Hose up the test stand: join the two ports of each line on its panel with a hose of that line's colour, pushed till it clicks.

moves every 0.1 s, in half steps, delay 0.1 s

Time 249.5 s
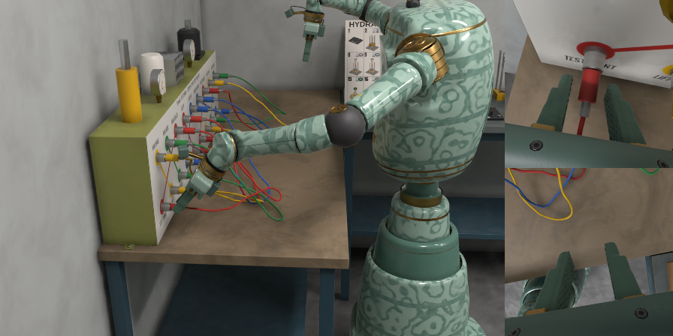C523 R544625772482598503513500599034e605591817 L449678597436576507512500599034e548616568

L548466495
L565456492e547466451
L575446493
L581442491501502492500
L583444490499500482500
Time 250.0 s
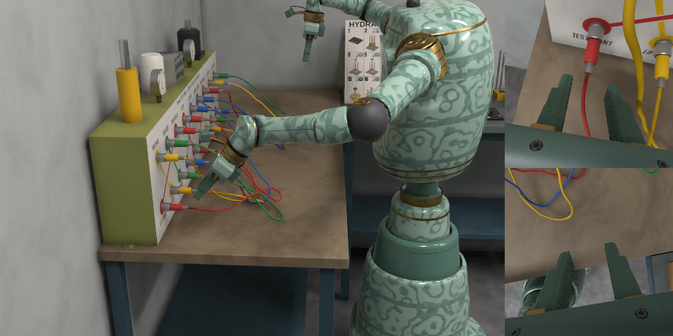C523 R544625772483598503513500599034e605591817 L464666596436577507512500599034e559609557

L579448489498500474500
L571458493496500468500
L565464494496500464500
L563466494497500462500
L568460501496500466500
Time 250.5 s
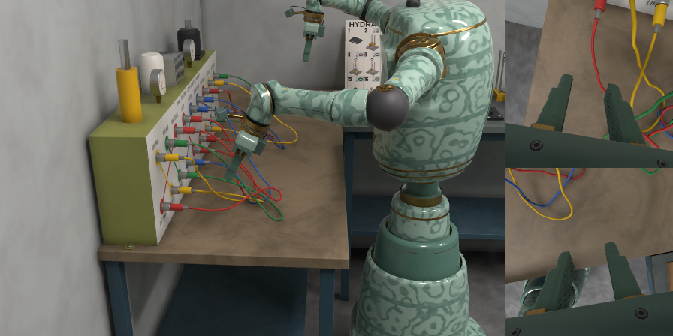C523 R544625772482598503513500599034e605591817 L484654593459591505512500599034e567600551

L577452511496500470500
L581444523498500476500
L578440533499500486500
L578440537499500492500
L578442539499502492500
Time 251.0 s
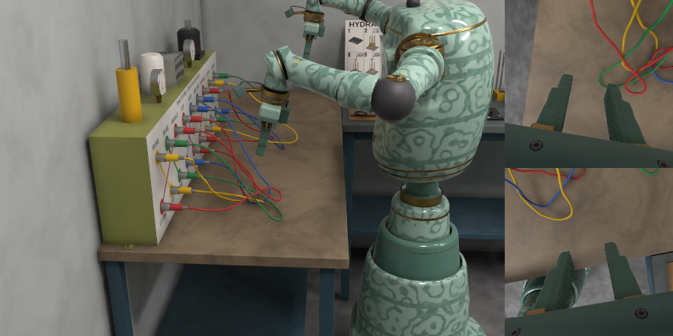C523 R544625772482598503513500599034e605591817 L504639599477597503512500599034e570595549

L572446537499502492500
L564450532500500494500
L550460525500500494500
L533474516
L517488509
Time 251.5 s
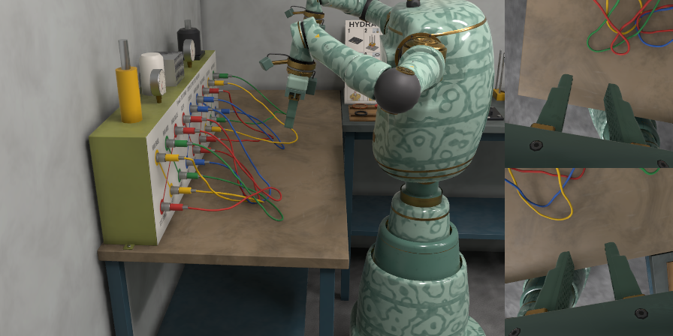C523 R544625772482598503513500599034e605591817 L521626607482598502513500599034e572591548

L508496505
hold
hold
hold
hold
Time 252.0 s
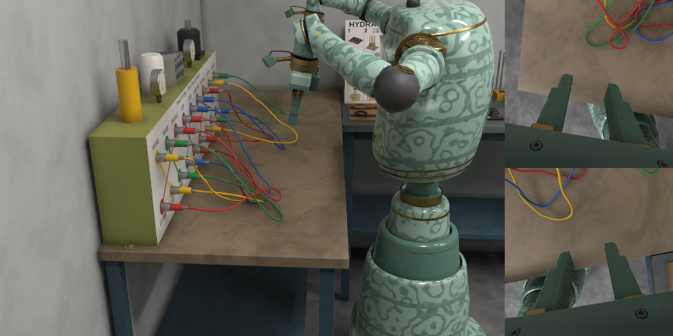C523 R544625772482598503513500599034e605591817 L522625608483598502513500599034e571590548

hold
hold
hold
hold
hold
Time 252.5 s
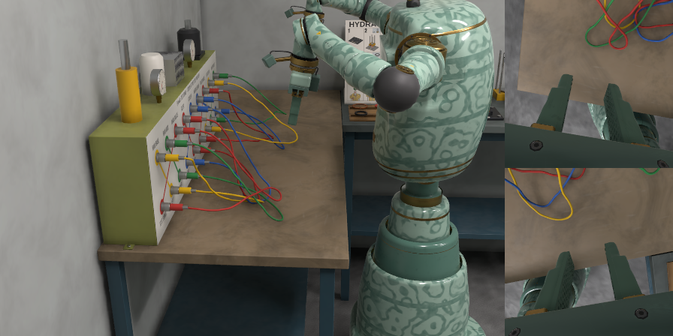C523 R544625772482598503513500599034e605591817 L522625608483598502513500599034e571590549

done
